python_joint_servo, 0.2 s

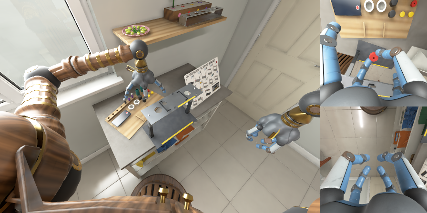R joints 91 84 -89 139 87 -95 47, 426 -409 249, 0 0 -100, 100 2 0, 38, tips 0 -29 179, 28 0 179, 0 29 178, -28 0 179. L joints 53 83 -84 119 86 -98 -92, 594 211 268, 1 0 -100, 92 38 1, 22, tips 0 22 178, 120 0 174, 0 -20 178, -120 0 175. Torso joints 427. Base. Camera 109 15 804, 60 13 -79, 21 -98 0
right.servo_j([1.586, 1.468, -1.556, 2.427, 1.510, -1.656, 0.817])
right.gripper.move(0.038)
right.move_thumb(0.000, -0.029, 0.179)
right.move_index(0.028, 0.000, 0.179)
right.move_middle(0.000, 0.029, 0.178)
right.move_ring(-0.028, 0.000, 0.179)
left.servo_j([0.920, 1.442, -1.465, 2.085, 1.495, -1.715, -1.599])
left.gripper.move(0.022)
left.move_thumb(0.000, 0.022, 0.178)
left.move_index(0.120, 0.000, 0.174)
left.move_middle(0.000, -0.020, 0.178)
left.move_ring(-0.120, 0.000, 0.175)
torso.move(0.427)
base.move(0.000, 0.000, 0.000)

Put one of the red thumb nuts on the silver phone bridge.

right.servo_j([1.585, 1.475, -1.541, 2.428, 1.526, -1.660, 0.819])
right.move_index(0.029, 0.000, 0.178)
right.move_middle(0.000, 0.028, 0.178)
right.move_ring(-0.028, 0.000, 0.178)
left.servo_j([0.933, 1.542, -1.431, 2.151, 1.626, -1.697, -1.487])
left.gripper.move(0.007)
left.move_thumb(0.000, 0.017, 0.176)
left.move_index(0.121, 0.000, 0.174)
left.move_middle(0.001, -0.015, 0.176)
torso.move(0.421)
